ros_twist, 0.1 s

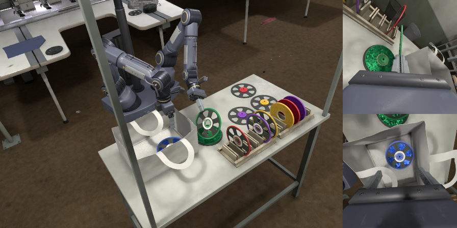R 501 -175 206, 0 0 -100, 95 -30 0, 103. L 509 56 128, 79 -40 -47, -4 -79 61, 2. Base. Camera 1311 -748 1051, -62 46 -63, 66 74 -11

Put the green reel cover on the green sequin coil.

right_twist: {linear: {x: 0.000, y: 0.000, z: 0.000}, angular: {x: 0.00, y: 0.00, z: 0.00}}
right_gripper: {position: 0.103}
left_twist: {linear: {x: -0.009, y: 0.037, z: -0.057}, angular: {x: -0.69, y: 0.33, z: 0.06}}
left_gripper: {position: 0.000}
cmd_vel: {linear: {x: 0.000, y: 0.000}, angular: {z: 0.00}}
